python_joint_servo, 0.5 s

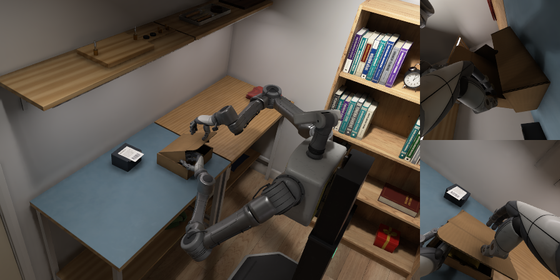R joints 83 46 -76 122 42 -87 94, 650 -42 999, 17 0 -98, 98 2 17, 48, tips 13 19 134, 25 83 135, 6 84 135, -11 84 131. L joints 33 40 -60 107 -48 -31 25, 661 52 892, 98 4 -18, -9 96 -25, 3, tips 16 -33 134, 24 -53 134, 6 -53 136, -11 -58 132. Torso joints 647. Base. Camera -189 1282 2161, 40 -69 -60, -82 -56 10
right.servo_j([1.444, 0.805, -1.329, 2.126, 0.733, -1.525, 1.644])
right.gripper.move(0.048)
right.move_thumb(0.013, 0.019, 0.134)
right.move_index(0.025, 0.083, 0.135)
right.move_middle(0.006, 0.084, 0.135)
right.move_ring(-0.011, 0.084, 0.131)
left.servo_j([0.570, 0.698, -1.041, 1.867, -0.846, -0.544, 0.432])
left.gripper.move(0.003)
left.move_thumb(0.016, -0.033, 0.134)
left.move_index(0.024, -0.053, 0.134)
left.move_middle(0.006, -0.053, 0.136)
left.move_ring(-0.011, -0.058, 0.132)
torso.move(0.647)
base.move(0.000, 0.000, 0.000)

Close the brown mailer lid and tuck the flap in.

right.servo_j([1.442, 0.806, -1.330, 2.127, 0.731, -1.525, 1.645])
right.gripper.move(0.050)
right.move_thumb(0.013, 0.018, 0.134)
left.servo_j([0.569, 0.697, -1.038, 1.866, -0.847, -0.542, 0.434])
left.gripper.move(0.011)
left.move_thumb(0.015, -0.029, 0.134)
left.move_index(0.024, -0.059, 0.134)
left.move_middle(0.006, -0.059, 0.136)
left.move_ring(-0.011, -0.064, 0.132)
